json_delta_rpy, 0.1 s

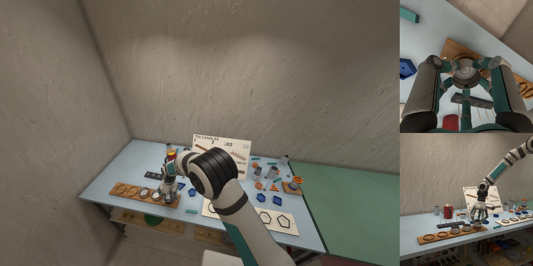R 423 480 906, -2 16 -99, 41 90 13, 52, tips 0 -34 146, 33 -11 146, 20 28 146, -20 27 146, -33 -11 146. Base. Camera 28 207 1709, 79 15 -59, 19 -98 0

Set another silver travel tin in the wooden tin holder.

{"arm": {"position": {"x": 0.1, "y": -0.5, "z": -3.3}, "rotation": {"roll": -0.5, "pitch": 0.0, "yaw": 0.0}, "grip": 0.24}}
